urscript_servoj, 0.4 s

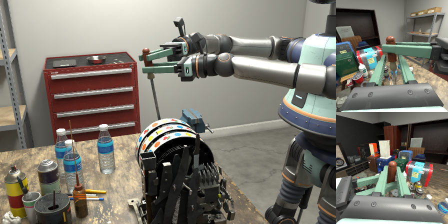R joints 95 12 -82 63 -148 26 64, 725 51 1331, 86 50 -5, 50 -86 -11, 22. L joints 98 30 -92 75 -139 15 57, 719 52 1299, 84 -54 -8, -54 -84 3, 35. Torso joints 433. Camera 941 1044 1540, -25 -90 -35, -96 28 -2
servoj([1.6663, 0.2044, -1.4283, 1.1064, -2.5893, 0.4473, 1.1193]) # right
rq_move(185) # right
servoj([1.7152, 0.5227, -1.6069, 1.3075, -2.4274, 0.2649, 0.9973]) # left
rq_move(144) # left
set_torso([0.433])

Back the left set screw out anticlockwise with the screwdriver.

servoj([1.7136, 0.2316, -1.5412, 1.0623, -2.3593, 0.2606, 0.9987]) # right
rq_move(255) # right
servoj([1.9197, 0.4757, -1.9861, 1.2145, -2.1029, -0.0434, 0.9555]) # left
